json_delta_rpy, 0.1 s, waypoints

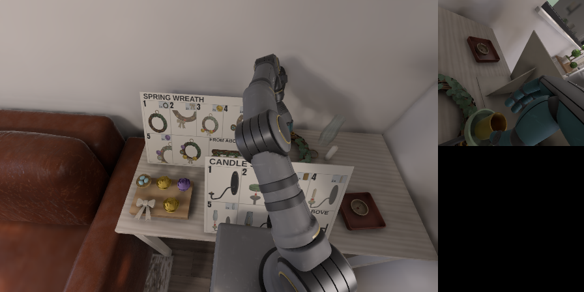R 495 15 217, 1 -1 -100, -80 -60 0, 39, tips 13 13 104, 18 65 106, 3 65 105. Base. Camera 12 168 776, 57 7 -82, 12 -99 0

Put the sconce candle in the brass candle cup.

{"arm": {"position": {"x": -1.8, "y": -48.9, "z": 49.6}, "rotation": {"roll": -7.3, "pitch": -5.5, "yaw": 6.3}, "grip": 0.46, "thumb": {"thumb_x": 0.2, "thumb_y": 1.3, "thumb_z": 0.0}, "index": {"index_x": 0.0, "index_y": -1.4, "index_z": 0.0}, "middle": {"middle_x": 0.0, "middle_y": -1.1, "middle_z": 0.0}}, "base": {"forward": 0.5, "left": 0.5, "turn_left": 0.0}}
